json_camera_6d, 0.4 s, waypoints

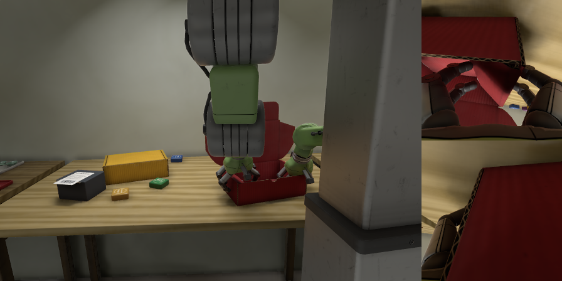R 313 166 978, 4 72 70, -98 18 -13, 6, tips 18 -9 131, 18 12 127, -18 14 129, -18 -8 130. L 94 153 907, 4 75 66, -97 20 -16, 62, tips 19 38 138, 18 -39 138, -18 -34 134, -18 39 139. Base. Camera 402, -3 -97 -23
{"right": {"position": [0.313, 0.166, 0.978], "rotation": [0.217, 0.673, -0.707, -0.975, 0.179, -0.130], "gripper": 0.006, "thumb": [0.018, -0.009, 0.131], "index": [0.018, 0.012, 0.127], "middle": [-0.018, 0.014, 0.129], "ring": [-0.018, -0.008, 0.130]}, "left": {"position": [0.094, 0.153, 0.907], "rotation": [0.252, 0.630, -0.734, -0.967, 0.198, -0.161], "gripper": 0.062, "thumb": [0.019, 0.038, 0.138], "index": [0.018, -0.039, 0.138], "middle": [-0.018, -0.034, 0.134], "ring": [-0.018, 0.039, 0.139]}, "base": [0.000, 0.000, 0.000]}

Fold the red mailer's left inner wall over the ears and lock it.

{"right": {"position": [0.315, 0.172, 0.978], "rotation": [0.220, 0.673, -0.707, -0.975, 0.183, -0.129], "gripper": 0.000, "thumb": [0.018, -0.005, 0.129], "index": [0.018, 0.009, 0.127], "middle": [-0.018, 0.009, 0.128], "ring": [-0.018, 0.000, 0.126]}, "left": {"position": [0.089, 0.165, 0.913], "rotation": [0.247, 0.647, -0.721, -0.969, 0.141, -0.205], "gripper": 0.059, "thumb": [0.018, 0.038, 0.139], "index": [0.018, -0.038, 0.139], "middle": [-0.018, -0.028, 0.131], "ring": [-0.018, 0.038, 0.139]}, "base": [0.000, 0.000, 0.000]}
